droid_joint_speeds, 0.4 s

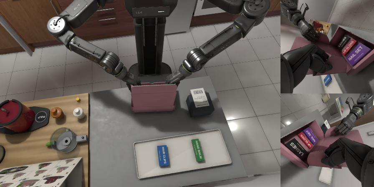R joints 73 51 -88 111 78 -41 -37, 500 -98 192, 37 -1 -93, 1 100 0, 8, tips 13 26 105, 17 46 105, 3 47 105, -11 48 102, -23 56 93. L joints 95 47 -116 111 82 -26 -30, 499 94 191, 37 1 -93, -2 100 0, 9, tips 12 -29 104, 18 -51 106, 3 -51 106, -10 -52 102, -23 -54 91. Torso joints 766. Base. Camera 936 -32 982, -47 -4 -88, 1 100 -5

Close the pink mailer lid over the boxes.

[0.00, 0.00, 0.00, 0.00, 0.00, 0.00, 0.00, 1.00, 0.011, 0.067, -0.035, -0.002, -0.058, -0.020, 0.002, -0.033, -0.011, -0.001, -0.026, 0.000, 0.000, 0.003, -0.002, 0.00, 0.00, 0.00, 0.00, 0.00, 0.00, 0.00, 0.97, -0.002, 0.006, 0.000, 0.000, 0.025, -0.003, 0.000, 0.022, -0.003, 0.000, 0.021, 0.000, -0.001, 0.018, 0.000, 0.000, 0.000, 0.000, 0.000]
